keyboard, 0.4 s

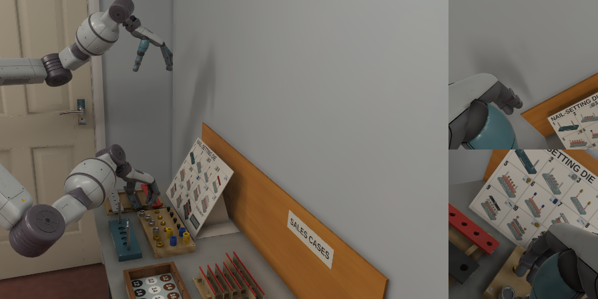R -288 799 1565, 3 100 2, 87 -4 49, 31, tips 21 32 153, 33 84 154, 9 84 154. L -279 300 1807, 0 100 0, -89 0 -45, 119, tips 22 14 152, 30 -130 154, 6 -130 154. Base. Camera 888, 2 34 94, 100 -5 0

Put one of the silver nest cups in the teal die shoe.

R> a3 f24 w3 x2 thumb 0 2 -1 index 0 -1 0 middle 0 -1 0
